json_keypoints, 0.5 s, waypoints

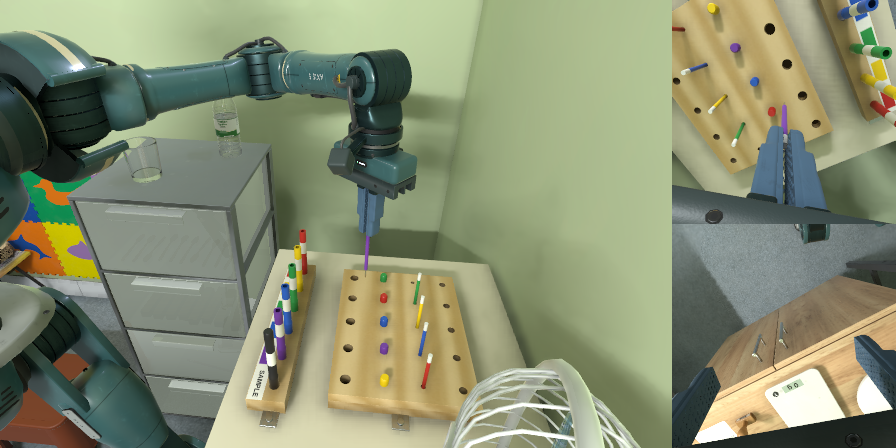R 306 -295 312, 0 0 -100, 0 100 0, 110. L 437 357 173, 1 0 -100, -92 40 -1, 4. Base. Camera 568 -106 483, -31 78 -54, 93 38 2
{"right": {"points": [306.0, -294.6, 432.1, 306.0, -359.6, 312.1, 306.2, -229.6, 312.1]}, "left": {"points": [436.3, 356.8, 293.1, 426.2, 362.0, 173.0, 448.2, 352.4, 173.2]}, "base": [0.0, 0.0, 0.000]}

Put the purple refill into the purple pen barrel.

{"left": {"points": [357.0, 227.6, 340.7, 348.1, 231.4, 220.7, 366.4, 223.4, 220.7]}, "base": [0.0, -0.2, 0.000]}
